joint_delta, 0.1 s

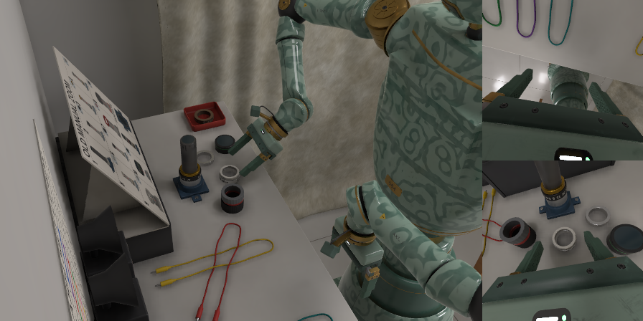R joints 61 71 -114 124 -2 -68 -50, 398 -330 852, 77 -4 -64, -5 -100 0, 80. L joints 76 40 -94 125 100 -103 118, 343 136 918, 0 0 -100, 0 -100 0, 110. Torso joints 370. Base. Camera 849 671 1874, -31 -67 -68, -92 40 2

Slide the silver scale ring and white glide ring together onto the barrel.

R500495501492501503500500 B500500500
